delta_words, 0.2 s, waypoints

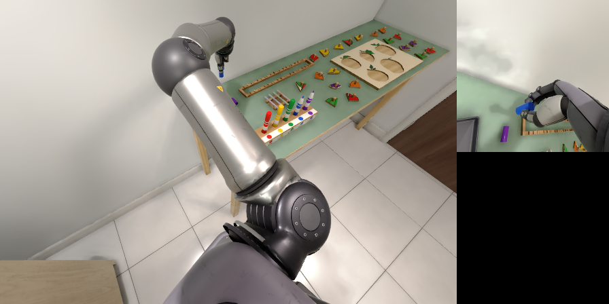R -29 416 639, 0 100 1, -1 -1 100, 10, tips 13 28 104, 19 51 105, 6 51 105, -8 36 46. Base. Head -48 58. Camera 580, 0 85 52, 100 0 0

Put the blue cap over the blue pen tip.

R right 62 up 29 near 24 tipaway 0 close 10t502515495i499492497m500493497r500500500 B500500500 E500500
